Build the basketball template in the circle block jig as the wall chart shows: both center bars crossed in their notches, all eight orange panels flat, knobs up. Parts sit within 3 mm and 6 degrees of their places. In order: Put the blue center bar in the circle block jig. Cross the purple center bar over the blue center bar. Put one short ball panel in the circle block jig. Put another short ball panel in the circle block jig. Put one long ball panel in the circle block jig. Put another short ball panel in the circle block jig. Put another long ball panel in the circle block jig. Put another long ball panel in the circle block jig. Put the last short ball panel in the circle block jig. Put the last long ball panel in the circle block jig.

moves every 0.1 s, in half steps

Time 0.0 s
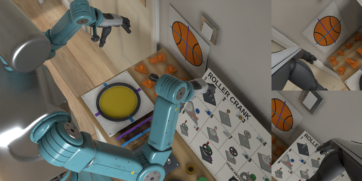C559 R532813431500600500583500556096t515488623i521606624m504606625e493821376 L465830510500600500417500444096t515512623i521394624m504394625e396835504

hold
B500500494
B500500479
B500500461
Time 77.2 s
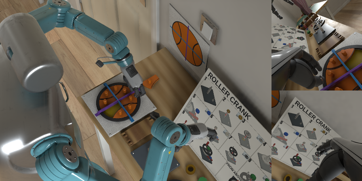C559 R531833404500600500592500538096t515488623i521606624m504606625e487840354 L483877481502600499432501573015t515468625i521438625m504438626e408829541

L568502587501456502500
L556504568501464502500
L535510542501476502500
L516514521502488499500
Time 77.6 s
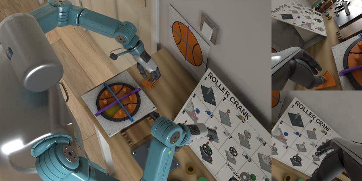C559 R531833404500600500592500538096t515488623i521606624m504606625e487840354 L495878496499600499415500553015t515468625i521438625m504438626e411829540

L504514507502496499500
L500510500
L499506498
hold
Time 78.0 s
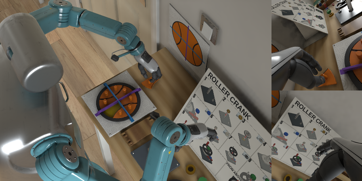C559 R531833404500600500592500538096t515488623i521606624m504606625e487840354 L496880497500600500414500552015t515468625i521438625m504438626e410830540

L500500500
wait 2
L502510499
L502518499
L500524500
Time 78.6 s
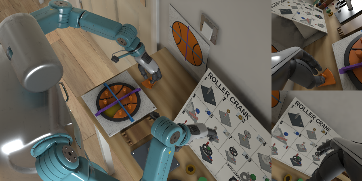C559 R531833404500600500592500538096t515488623i521606624m504606625e487840354 L496882497500600500414500552015t515468625i521438625m504438626e410830539

L500522500
L499514498
hold
hold
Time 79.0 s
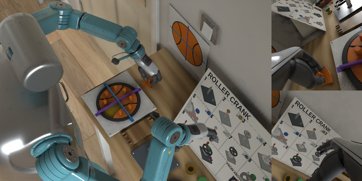C559 R531833404500600500592500538096t515488623i521606624m504606625e487840354 L496885497500600500414500552015t515468625i521438625m504438626e410832539

L500500500
hold
Lt500494500i500504500m500506500
hold
Lt500494499i500504500m500506499
Lt500499499i500505500m500501499
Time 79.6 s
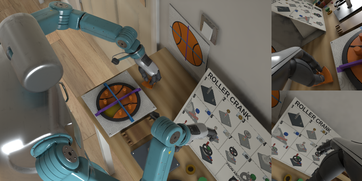C559 R531833404500600500592500538096t515488623i521606624m504606625e487840354 L496885497500600500414500552007t515464625i521442625m504442626e410832539

hold
Lt500497499i499500499m500502499
Lt501494498i499499499
Lt501494499
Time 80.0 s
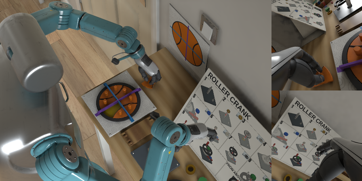C559 R531833404500600500592500538096t515488623i521606624m504606625e487840354 L496885497500600500414500552006t515463624i521442625m504442625e410832539

L500492500i500501500
L500480500t500497499i500503499
L499464498
L494452494
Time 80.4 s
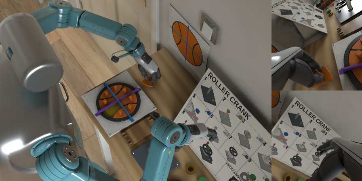C559 R531833404500600500592500538096t515488623i521606624m504606625e487840354 L495880496500600500414500552006t515463624i521442625m504442625e410830540

L478452481
L455466457
L430482433
L409492416
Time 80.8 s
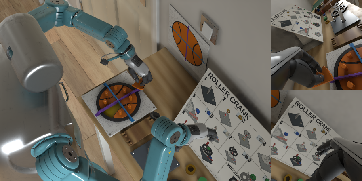C559 R531833404500600500592500538096t515488623i521606624m504606625e487840354 L484873486500600500414500552006t515463624i521443625m504443625e407829541

L400498405
L398500402500498500500
L406504411
L419508424t499496499i500501500e488536474
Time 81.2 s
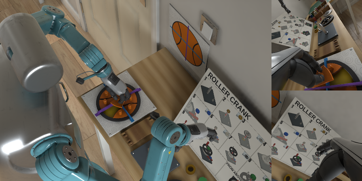C559 R531833404500600500592500538096t515488623i521606624m504606625e487840354 L464874467501600500414500551006t515463624i521443625m504443625e400837538

L442516445e490528478
L468524469
L487528487
L495526496
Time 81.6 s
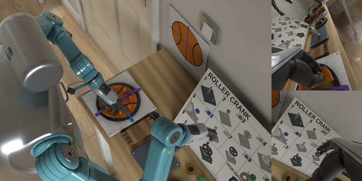C559 R531833404500600500592500538096t515488623i521606624m504606625e487840354 L458879461500600501414500551006t515463624i521442625m504442625e398841534

L499518498
L500508500
hold
hold
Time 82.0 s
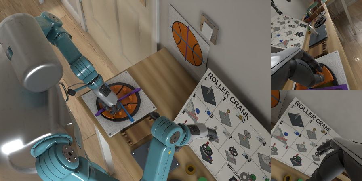C559 R531833404500600500592500538096t515488623i521606624m504606625e487840354 L457880461500600500414500551006t515463624i521442625m504442625e397842534

L499500503501514494500
L498500504500528488500
L497504509499522491500
L499506513
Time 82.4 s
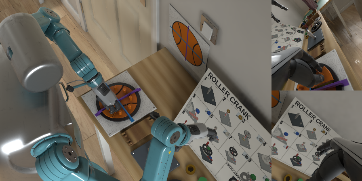C559 R531833404500600500592500538096t515488623i521606624m504606625e487840354 L457881462506600500422505562006t515463624i521442625m504442625e395839537

L499506510500502500500
L500504507
L501506504
L501508502
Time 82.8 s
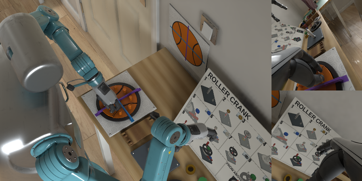C559 R531833404500600500592500538096t515488623i521606624m504606625e487840354 L457882464506600500422504562006t515463624i521442625m504442625e394838538

L499510498
L499508498
L500506500
hold
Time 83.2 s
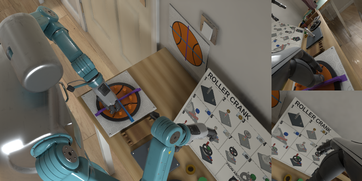C559 R531833404500600500592500538096t515488623i521606624m504606625e487840354 L457883463506600500422504562006t515463624i521442625m504442625e394838538

hold
L500500500t499498500
Lt500499500i500501500m500501500
L500498500t500501500i500499500m500499500
L500496500t500501500i500498500m500498500
L500488500t500502500i500498500m500498500
L500478500t500503500i500497500m500497500
